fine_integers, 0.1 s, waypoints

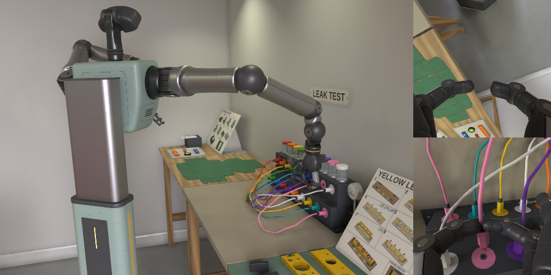R 179 -741 136, 13 10 -99, 79 59 17, 0, tips 0 -11 128, 23 78 145, 0 8 130, -23 78 145. L 433 120 318, 0 0 -100, -10 100 0, 20, tips 0 20 129, 23 -103 129, 0 -18 131, -23 -102 129. Base. Camera -1258 -883 628, 91 35 -20, 35 -94 -4
17877,-74113,13620,13713,27361,2357,48,0,-1059,12807,2303,7779,14523,0,760,12995,-2303,7794,14532,43267,12016,31848,-1508,31370,8,1952,0,1952,12860,2303,-10273,12912,0,-1770,13080,-2303,-10247,12899,0,0,0

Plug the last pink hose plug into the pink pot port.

18028,-74350,13648,13707,27363,2352,0,0,216,12000,2303,7817,14519,0,-1183,11660,-2303,7874,14479,43285,12046,31835,-1506,31374,1,2063,0,1941,12864,2303,-10241,12957,0,-1831,13090,-2303,-10223,12940,-4,9,2
